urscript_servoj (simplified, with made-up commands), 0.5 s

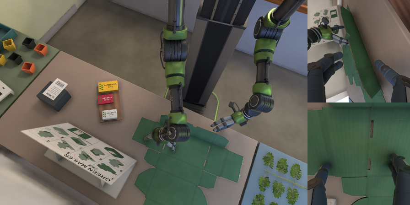R joints -20 19 55 -37 -90 -64, 532 -125 876, 1 0 -100, 0 100 0, 126, tips 0 -75 146, 12 74 147, -12 74 147. L joints 7 -23 102 19 -69 -66, 394 122 937, 53 -70 -48, -29 39 -88, 70, tips 0 45 145, 12 -42 147, -12 -42 147. Torso joints 826. Base. Camera 820 -75 1936, -42 -13 -90, -30 95 1
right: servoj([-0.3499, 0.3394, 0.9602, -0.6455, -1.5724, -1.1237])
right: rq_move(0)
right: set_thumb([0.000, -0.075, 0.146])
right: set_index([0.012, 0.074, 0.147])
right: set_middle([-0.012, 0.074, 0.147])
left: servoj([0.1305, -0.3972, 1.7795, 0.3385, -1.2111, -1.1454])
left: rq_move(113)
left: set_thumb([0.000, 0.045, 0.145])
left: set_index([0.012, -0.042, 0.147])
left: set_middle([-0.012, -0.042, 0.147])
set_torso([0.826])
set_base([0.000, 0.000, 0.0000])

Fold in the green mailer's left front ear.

right: servoj([-0.3487, 0.3423, 0.9324, -0.6449, -1.5555, -1.1179])
right: rq_move(18)
right: set_thumb([0.000, -0.066, 0.149])
right: set_index([0.012, 0.064, 0.150])
right: set_middle([-0.012, 0.068, 0.149])
left: servoj([0.2857, -0.3323, 1.6931, 0.3717, -1.2892, -1.4256])
set_base([0.000, 0.000, 0.0001])
